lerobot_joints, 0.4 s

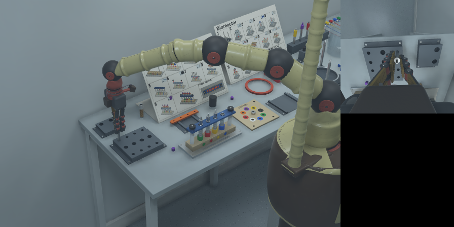R joints -45 57 14 42 0 67 -47, 612 572 99, 0 -1 -100, 100 3 0, 13. Torso joints 271. Base. Camera -959 1381 1460, 66 -45 -59, -57 -82 -1
{"j1.pos": -44.5, "j2.pos": 56.8, "j3.pos": 14.1, "j4.pos": 42.4, "j5.pos": -0.1, "j6.pos": 66.7, "j7.pos": -47.0, "grip.pos": 10, "t1.pos": 271.3, "forward.pos": 0.0, "left.pos": 0.0, "turn_left.pos": 0.0}

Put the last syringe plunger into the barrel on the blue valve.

{"j1.pos": -43.6, "j2.pos": 46.5, "j3.pos": 16.5, "j4.pos": 50.3, "j5.pos": 0.0, "j6.pos": 66.7, "j7.pos": -47.9, "grip.pos": 0, "t1.pos": 271.4, "forward.pos": 0.0, "left.pos": 0.1, "turn_left.pos": 0.0}
